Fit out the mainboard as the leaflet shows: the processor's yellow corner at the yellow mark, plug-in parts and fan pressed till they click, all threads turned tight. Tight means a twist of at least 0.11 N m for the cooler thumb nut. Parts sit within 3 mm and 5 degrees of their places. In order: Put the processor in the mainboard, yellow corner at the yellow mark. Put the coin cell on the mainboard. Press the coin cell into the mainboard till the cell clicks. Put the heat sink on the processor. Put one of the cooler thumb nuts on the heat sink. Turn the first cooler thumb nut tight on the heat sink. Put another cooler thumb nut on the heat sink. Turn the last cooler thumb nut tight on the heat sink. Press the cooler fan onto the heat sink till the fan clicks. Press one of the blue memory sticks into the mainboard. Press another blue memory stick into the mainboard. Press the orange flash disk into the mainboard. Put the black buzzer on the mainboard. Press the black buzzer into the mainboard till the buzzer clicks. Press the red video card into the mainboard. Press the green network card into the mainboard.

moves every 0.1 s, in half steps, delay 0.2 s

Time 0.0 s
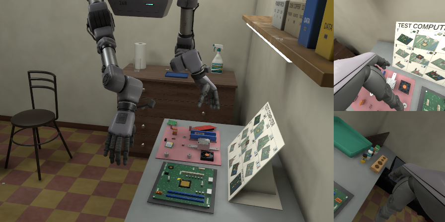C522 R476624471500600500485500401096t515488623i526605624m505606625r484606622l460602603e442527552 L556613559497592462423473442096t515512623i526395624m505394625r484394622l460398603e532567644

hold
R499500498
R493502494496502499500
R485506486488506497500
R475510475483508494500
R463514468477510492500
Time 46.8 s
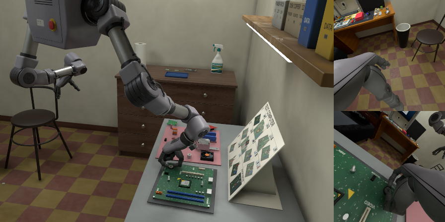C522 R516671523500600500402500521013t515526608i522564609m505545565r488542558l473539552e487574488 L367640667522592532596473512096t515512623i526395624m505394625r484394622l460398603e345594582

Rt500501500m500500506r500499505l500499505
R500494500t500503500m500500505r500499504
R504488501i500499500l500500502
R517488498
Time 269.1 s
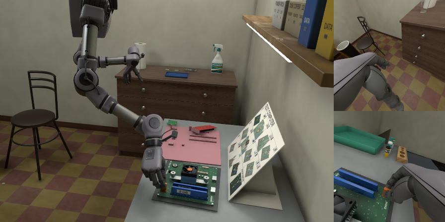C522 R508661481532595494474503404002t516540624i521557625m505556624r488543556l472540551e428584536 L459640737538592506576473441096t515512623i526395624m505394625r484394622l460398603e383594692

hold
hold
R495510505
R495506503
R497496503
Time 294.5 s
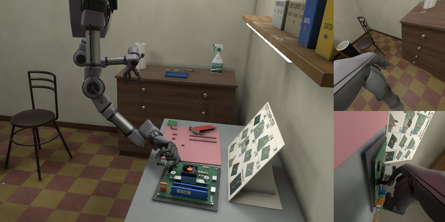C522 R512661511490541410595476478008t516530608i522563610m505544574r489540566l473538559e429598565 L459640737538592507576473441096t515512623i526395624m505394625r484394622l460398603e383594692

R500474500
R500446500
R500432500
R498434500
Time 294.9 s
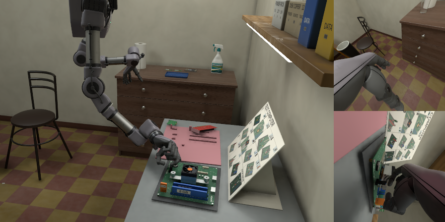C522 R512658511490541410595477478008t515530608i522562610m505544574r489540566l473538559e426598563 L459640737538592507576473441096t515512623i526395624m505394625r484394622l460398603e383594692

R500458500
hold
hold
hold
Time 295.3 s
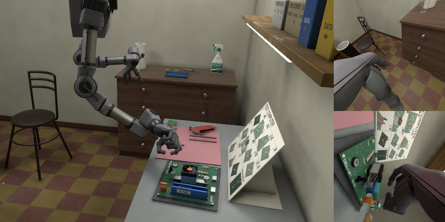C522 R512647511490542410595477478008t515530608i522562610m505544574r489540566l473538559e421597561 L459640737538592506576473441096t515512623i526395624m505394625r484394622l460398603e383594692

Ri500501500
Rt500497504i500505506m500500504
Rt499486513i501518515m500504523
Rt499470516i503533515m500527543
Rt500463510i503533508m500552545
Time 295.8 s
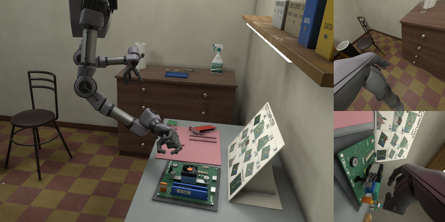C522 R512647511490541409595477478011t515528610i522566614m505543577r489540566l473538559e421597561 L459640737538592507576473441096t515512623i526395624m505394625r484394622l460398603e383594692

Ri502524500m500556527
Rt501486498m500538507
Rt500495499m500517500
hold
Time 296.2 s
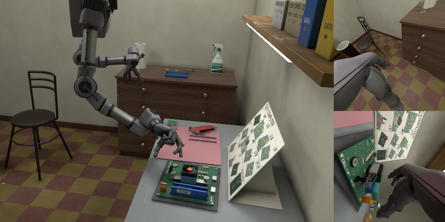C522 R512647511490541409595477478094t515491624i526604625m505596626r489540566l473538559e421597561 L459640737538592507576473441096t515512623i526395624m505394625r484394622l460398603e383594692

Rm500502500
B500497507
B501490522
B501481540
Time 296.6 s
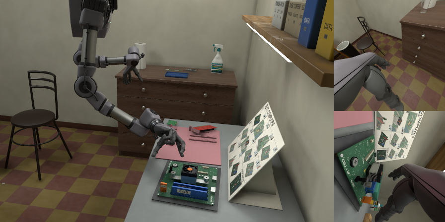C522 R512647511490541409595477479096t515488623i526604625m505606626r489540566l473538559e422597561 L459640737538592507576473441096t515512623i526395624m505394625r484394622l460398603e383594692

B502473555
B502470563
B502470563
B502474555
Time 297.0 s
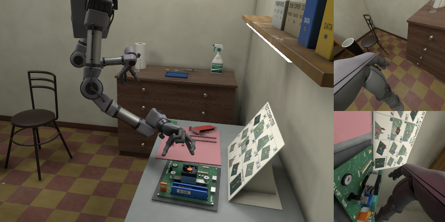C522 R529647516501541409597477490096t515488623i526604625m505606625r489540566l473538559e435597553 L448640734537592511582473450096t515512623i526395624m505394625r484394622l460398603e378594678

B502480540
B501490522
hold
hold
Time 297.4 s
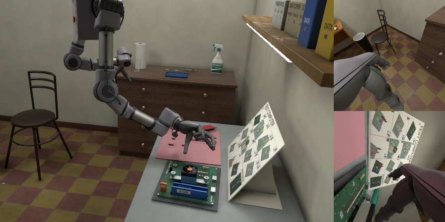C522 R548647524513541410597477504096t515488623i526604625m505606625r489540566l473538559e447597548 L437640728535592516589473463096t515512623i526395624m505394625r484394622l460398603e376594665

hold
hold
hold
hold
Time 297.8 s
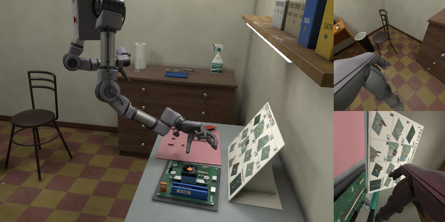C522 R548647524514541410597477504096t515488623i526604625m505606625r489540566l473538559e447597549 L437640728535592516589473463096t515512623i526395624m505394625r484394622l460398603e376594665

hold
hold
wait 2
R504498517510504500500t500505501i500499500m500499500
R509496537522510501500t500509502i500495501m500496500
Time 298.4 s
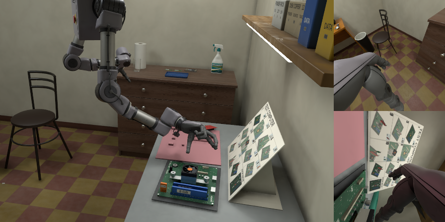C522 R548647524514541410597477504096t515488623i526604625m505606625r489540566l473538559e447597549 L437640728535592516589473463096t515512623i526395624m505394625r484394622l460398603e376594665

R517494570539518502500t500511501i499493500m500493500
R522494592553526503500t500511500i499493499m500490500
R527492608561532505500t500511500i500494499m500489500
R528492612562536509500t500511500i499494499m500489500
